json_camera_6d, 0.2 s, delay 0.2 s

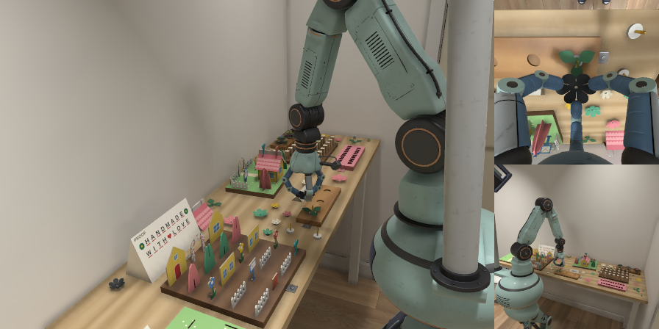R 174 95 1141, 5 92 40, -84 25 -48, 39, tips 0 -29 133, 24 13 133, -24 13 133. Base. Camera 616, -5 -92 -39
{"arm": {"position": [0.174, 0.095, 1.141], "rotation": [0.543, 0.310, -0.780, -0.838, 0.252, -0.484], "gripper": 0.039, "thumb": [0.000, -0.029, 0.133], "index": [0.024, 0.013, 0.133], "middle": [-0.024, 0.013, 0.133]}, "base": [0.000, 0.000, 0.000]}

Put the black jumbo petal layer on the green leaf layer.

{"arm": {"position": [0.195, 0.109, 1.136], "rotation": [0.543, 0.310, -0.780, -0.839, 0.252, -0.483], "gripper": 0.024, "thumb": [0.000, -0.027, 0.132], "index": [0.020, 0.011, 0.131], "middle": [-0.020, 0.012, 0.131]}, "base": [0.000, 0.000, 0.000]}
